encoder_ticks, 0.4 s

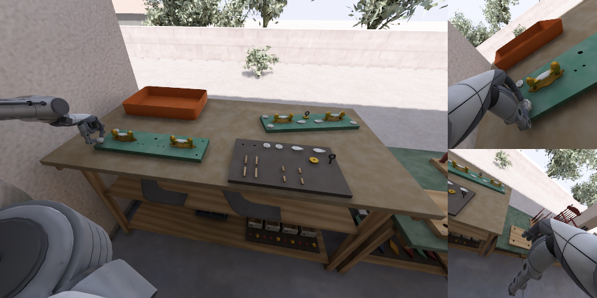R joints 15 136 -14 127 110 -36 35, 501 -450 255, 0 0 -100, 100 0 0, 104, tips 9 -10 133, 25 112 135, 7 113 135, -11 113 131. L joints 98 122 -125 92 113 -27 -4, 401 805 45, 9 -5 -99, -94 -34 -7, 10, tips 17 -32 122, 18 -68 124, 7 -47 73, -11 -45 65. Torso joints 571. Base. Head 29 39. Camera 127 43 482, 68 38 -63, 49 -87 0
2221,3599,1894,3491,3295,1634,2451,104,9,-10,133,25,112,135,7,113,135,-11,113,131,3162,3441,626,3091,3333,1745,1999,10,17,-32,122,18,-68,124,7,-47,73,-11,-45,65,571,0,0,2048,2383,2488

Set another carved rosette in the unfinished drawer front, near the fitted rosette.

2221,3599,1894,3491,3295,1634,2451,104,9,-10,133,25,112,135,7,113,135,-11,113,131,3162,3437,620,3090,3337,1751,1997,0,16,-36,121,19,-64,123,7,-47,73,-11,-45,65,571,0,0,2048,2381,2488
